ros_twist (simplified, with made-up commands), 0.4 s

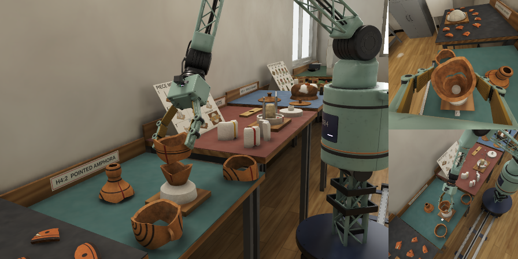R 846 297 921, 38 60 -70, 69 -69 -22, 125. Base. Camera 924 1305 1235, -14 -96 -26, -99 16 -5

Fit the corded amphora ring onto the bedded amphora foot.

twist: {linear: {x: -0.002, y: 0.001, z: -0.014}, angular: {x: 0.00, y: 0.00, z: 0.02}}
gripper: {position: 0.116}
cmd_vel: {linear: {x: 0.000, y: 0.000}, angular: {z: 0.000}}
